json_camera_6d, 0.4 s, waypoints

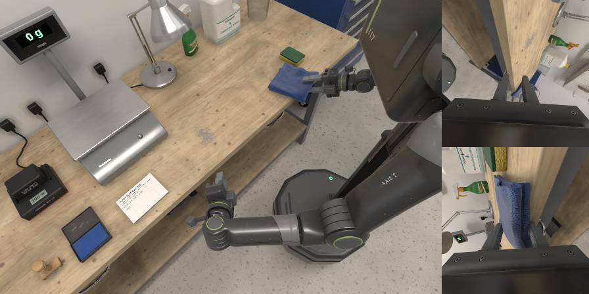R 353 -255 1084, -83 -7 56, 42 58 70, 49. L 3 103 835, 6 -53 85, -35 -81 -48, 24. Camera 1743, -8 -51 -85
{"right": {"position": [0.353, -0.255, 1.084], "rotation": [0.373, -0.809, 0.453, 0.419, 0.583, 0.696], "gripper": 0.049}, "left": {"position": [0.003, 0.103, 0.835], "rotation": [-0.936, 0.267, 0.228, -0.346, -0.805, -0.481], "gripper": 0.024}}

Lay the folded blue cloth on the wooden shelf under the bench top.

{"right": {"position": [0.357, -0.258, 1.078], "rotation": [0.374, -0.812, 0.449, 0.419, 0.579, 0.699], "gripper": 0.030}, "left": {"position": [0.003, 0.104, 0.835], "rotation": [-0.936, 0.267, 0.228, -0.347, -0.805, -0.482], "gripper": 0.024}}
